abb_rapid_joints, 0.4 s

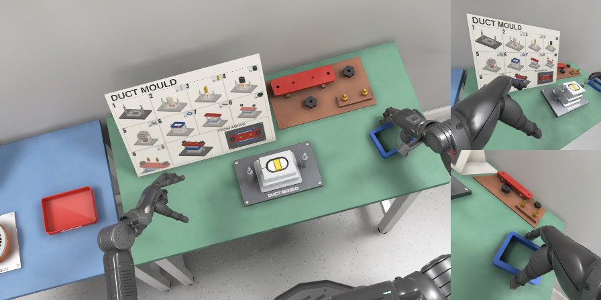R joints -5 44 14 100 52 -64 3, 417 -451 22, 2 14 -99, 100 -7 1, 96, tips 15 -12 123, 23 101 126, 6 105 125, -10 40 66, -22 39 60. L joints 46 44 -41 81 100 -57 8, 530 163 142, -26 -69 -67, -94 34 0, 96, tips 15 11 123, 24 -102 125, 6 -105 125, -10 -40 66, -21 -39 59. Torso joints 365. Base. Camera 45 136 1641, 34 -9 -94, -49 -87 -10
T_ROB_R: MoveAbsJ [-5.2,44.5,14.2,100.2,51.9,-63.8,3.1], vmax, fine, tool0;
T_ROB_R: g_MoveTo 96.0;
T_ROB_R: Set_thumb [15.1,-12.0,123.0];
T_ROB_R: Set_index [23.4,100.9,125.8];
T_ROB_R: Set_middle [5.7,105.4,125.4];
T_ROB_R: Set_ring [-9.8,40.2,65.7];
T_ROB_R: Set_little [-21.7,39.2,59.6];
T_ROB_L: MoveAbsJ [45.8,43.5,-41.3,80.8,100.4,-57.5,7.9], vmax, fine, tool0;
T_ROB_L: g_MoveTo 96.0;
T_ROB_L: Set_thumb [15.0,10.9,123.4];
T_ROB_L: Set_index [23.8,-102.4,125.4];
T_ROB_L: Set_middle [6.0,-105.2,125.1];
T_ROB_L: Set_ring [-9.8,-40.1,66.0];
T_ROB_L: Set_little [-20.9,-38.9,59.5];
Set_torso [364.5];
Set_base [0.0,0.0,0.0];

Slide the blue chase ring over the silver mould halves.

T_ROB_R: MoveAbsJ [-5.3,44.1,13.9,99.8,51.6,-63.2,2.9], vmax, fine, tool0;
T_ROB_R: Set_thumb [15.1,-10.0,123.7];
T_ROB_R: Set_index [23.3,102.7,124.7];
T_ROB_R: Set_middle [6.2,103.0,125.4];
T_ROB_R: Set_ring [-9.8,40.3,64.9];
T_ROB_R: Set_little [-21.5,39.3,59.7];
T_ROB_L: g_MoveTo 95.5;
T_ROB_L: Set_thumb [15.0,10.5,124.1];
T_ROB_L: Set_index [23.2,-103.8,124.6];
T_ROB_L: Set_ring [-9.8,-40.1,65.6];
T_ROB_L: Set_little [-20.6,-38.9,59.5];
